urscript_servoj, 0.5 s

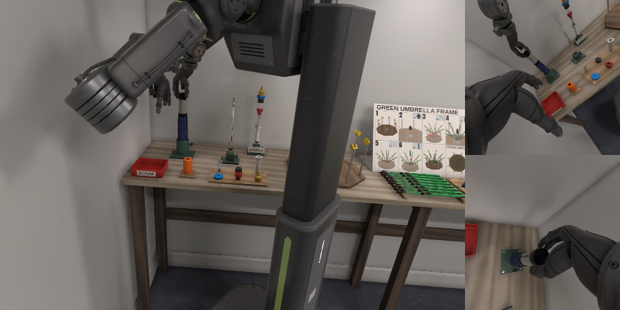R joints 101 26 -132 94 68 -45 84, 553 -130 267, -22 1 -97, 97 -6 -22, 38, tips 13 14 105, 20 65 106, 5 64 106, -8 33 56, -18 33 50. L joints 11 51 -31 138 51 -71 2, 356 130 302, 0 0 -100, -58 81 0, 81, tips 13 11 103, 20 -89 104, 5 -90 105, -8 -34 55, -18 -33 50. Torso joints 922. Base. Camera -380 720 545, 56 -73 -39, -77 -63 6
servoj([1.7592, 0.4623, -2.3108, 1.6329, 1.1948, -0.7926, 1.4675]) # right
rq_move(135) # right
set_thumb([0.013, 0.014, 0.105]) # right
set_index([0.020, 0.065, 0.106]) # right
set_middle([0.005, 0.064, 0.106]) # right
set_ring([-0.008, 0.033, 0.056]) # right
set_little([-0.018, 0.033, 0.050]) # right
servoj([0.1953, 0.8961, -0.5442, 2.4141, 0.8889, -1.2327, 0.0433]) # left
rq_move(0) # left
set_thumb([0.013, 0.011, 0.103]) # left
set_index([0.020, -0.089, 0.104]) # left
set_middle([0.005, -0.090, 0.105]) # left
set_ring([-0.008, -0.034, 0.055]) # left
set_little([-0.018, -0.033, 0.050]) # left
set_torso([0.922])
set_base([0.000, 0.000, 0.0000])

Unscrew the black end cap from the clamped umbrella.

servoj([1.6493, 0.2989, -2.1724, 1.3911, 1.4856, -1.3543, 2.5315]) # right
set_index([0.020, 0.066, 0.106]) # right
set_little([-0.017, 0.033, 0.050]) # right
servoj([0.1935, 0.8950, -0.5456, 2.4128, 0.8859, -1.2313, 0.0424]) # left
set_thumb([0.013, 0.010, 0.103]) # left
set_middle([0.006, -0.090, 0.105]) # left
set_ring([-0.008, -0.034, 0.056]) # left
set_torso([0.923])
